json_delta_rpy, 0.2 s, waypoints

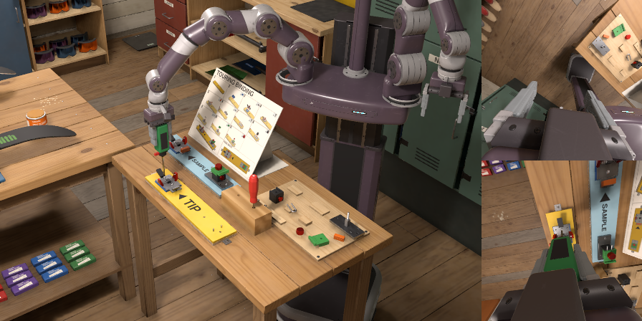R 357 -571 186, 0 0 -100, -86 51 0, 46. L 249 332 429, 0 0 -100, 0 -100 0, 94. Base. Camera 2002 431 1346, -77 -33 -55, -39 92 0

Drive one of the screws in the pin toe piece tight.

{"right": {"position": {"x": 0.2, "y": 0.7, "z": -6.4}, "rotation": {"roll": -0.1, "pitch": 0.1, "yaw": 0.0}, "grip": 0.38}, "left": {"position": {"x": -0.1, "y": 0.4, "z": -0.1}, "rotation": {"roll": -0.1, "pitch": 0.0, "yaw": 0.0}}, "base": {"forward": 0.1, "left": 0.0, "turn_left": 0.0}}
